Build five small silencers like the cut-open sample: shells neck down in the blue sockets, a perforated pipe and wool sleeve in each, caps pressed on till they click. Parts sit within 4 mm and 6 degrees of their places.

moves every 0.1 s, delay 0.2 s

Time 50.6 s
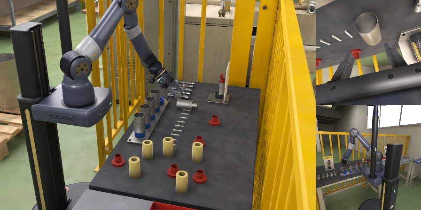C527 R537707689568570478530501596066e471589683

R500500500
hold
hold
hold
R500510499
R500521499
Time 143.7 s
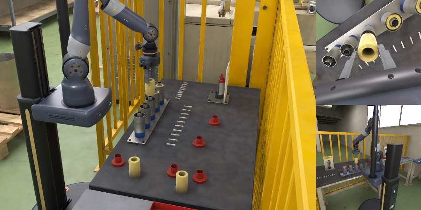C527 R497674657501600500551500586042e434560646

R500509500
R500513499
R500515499
R500520499
R499525499
R499530499
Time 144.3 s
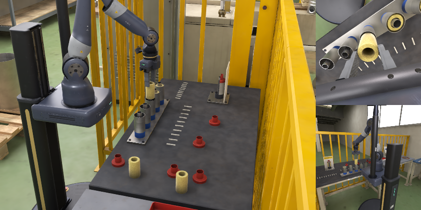C527 R497680657500600500551500586042e440561647

R499532500
R499526500
R500516499
R500507499
hold
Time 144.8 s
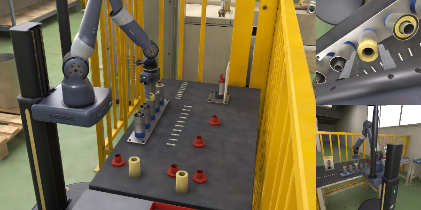C527 R497695657500600500551500586042e452566649

hold
hold
R499500499500500500510
R499500499500500500509
hold
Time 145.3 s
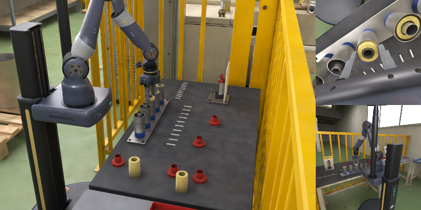C527 R497696657501600500551500586047e453566649

hold
R499496500
R499490500
R499484498
R499481494
R498482484500500500509
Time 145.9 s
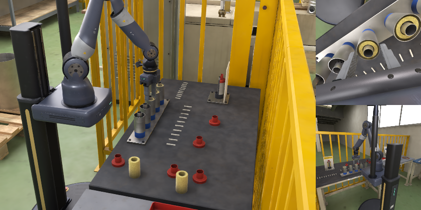C527 R497693657500600500551500586051e449564648

R497488469
R495494457
R494499450
R493501447
R493503446
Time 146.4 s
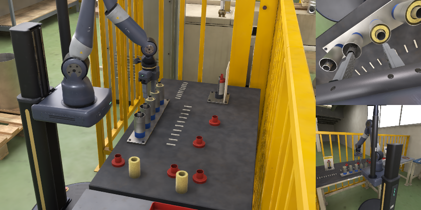C527 R495687643501600500551499586060e443562641

R493503446
R494503446
R494503446
R493503446
R493504446
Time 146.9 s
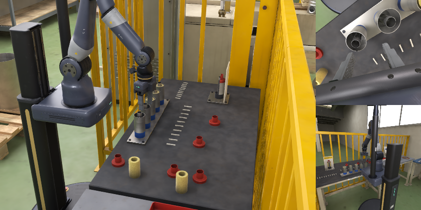C527 R491688614501600501551499586060e443563630

R494503446
R494503446
R493503445
R493504445
R494503446
